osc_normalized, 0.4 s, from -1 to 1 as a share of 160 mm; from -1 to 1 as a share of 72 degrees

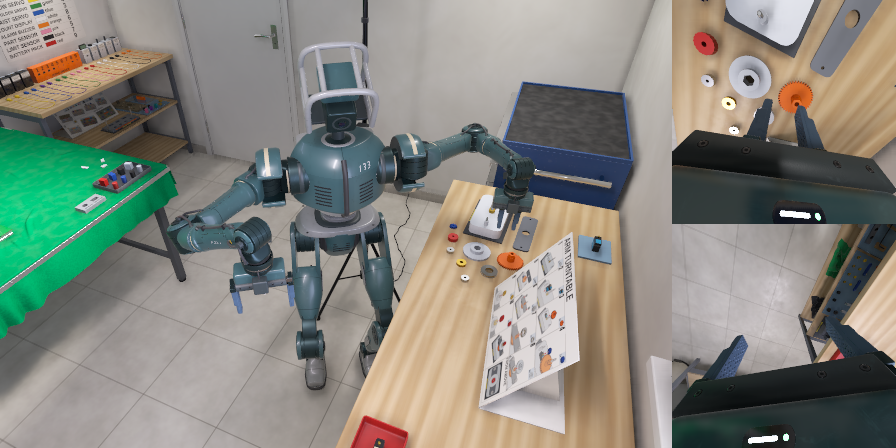R 487 -252 240, 0 0 -100, 0 100 0, 110. L 189 510 130, -1 1 -100, 43 91 0, 33. Base. Camera 1234 -175 1037, -78 10 -61, 15 99 -3

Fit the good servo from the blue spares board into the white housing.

[0.001, 0.001, -0.002, 0.000, 0.000, 0.000, -1.00, 0.010, 0.089, -0.007, 0.004, -0.003, -0.004, 0.11, 0.000, 0.000, 0.000]
